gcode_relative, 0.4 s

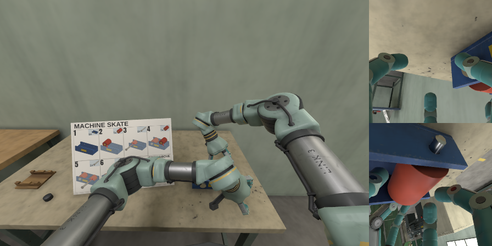R 474 -255 76, -47 -45 -76, -8 -84 54, 45, tips 0 -64 146, 12 7 144, -12 6 144. L 370 -259 51, 19 -53 -82, 65 70 -30, 65, tips 0 42 147, 34 -20 147, -35 -20 147. Base. Camera 117 -13 515, 87 -10 -48, -12 -99 0

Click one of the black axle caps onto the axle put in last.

T1 G91 G1 X2.1 Y14.4 Z31.5 A0.0 B0.0 C0.0 S120.2
T1 M100 (thumb) 0.0 -15.2 1.1
T1 M100 (index) 39.3 22.6 2.0
T1 M100 (middle) -39.0 23.8 1.9
T2 G91 G1 X-11.0 Y1.5 Z13.3 A0.0 B0.0 C0.0 S64.3
T2 M100 (thumb) 0.0 -1.6 -0.1
